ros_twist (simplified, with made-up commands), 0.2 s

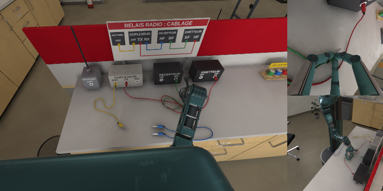R 369 511 23, 62 25 -74, 67 -66 34, 7, tips 0 -13 152, 7 4 150, -12 7 153. Base. Head 86 52. Camera 35 75 653, 4 61 -79, 100 -7 0

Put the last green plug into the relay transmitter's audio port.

twist: {linear: {x: 0.038, y: 0.046, z: 0.000}, angular: {x: 0.00, y: 0.04, z: 0.59}}
gripper: {position: 0.000}
thumb: {thumb_x: 0.000, thumb_y: 0.000, thumb_z: 0.000}
index: {index_x: 0.000, index_y: 0.000, index_z: 0.000}
middle: {middle_x: 0.000, middle_y: 0.000, middle_z: 0.000}
cmd_vel: {linear: {x: 0.000, y: 0.000}, angular: {z: 0.00}}
head: {pan: 0.00, tilt: 0.00}
